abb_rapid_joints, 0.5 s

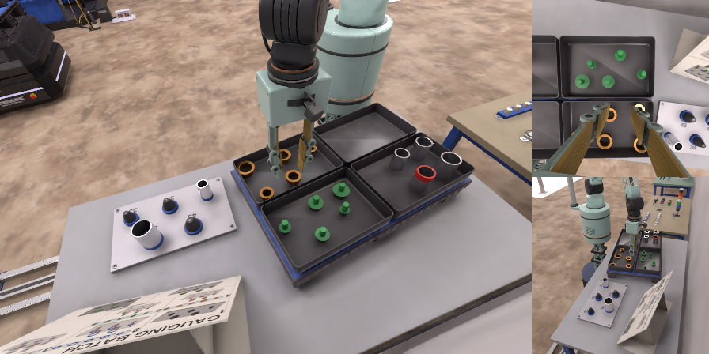R joints 134 41 110 -1 28 -43, -483 -528 201, -2 -1 -100, -100 0 2, 53. Torso joints 223. Base. Camera -647 -920 666, 16 62 -77, 94 -32 -7
MoveAbsJ [133.9,41.4,109.7,-1.3,27.9,-42.9], vmax, fine, tool0;
g_MoveTo 52.6;
Set_torso [223.2];
Set_base [0.0,0.0,0.0];

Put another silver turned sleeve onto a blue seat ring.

MoveAbsJ [125.9,38.2,118.7,0.0,23.0,-36.1], vmax, fine, tool0;
Set_base [-0.1,0.0,0.0];
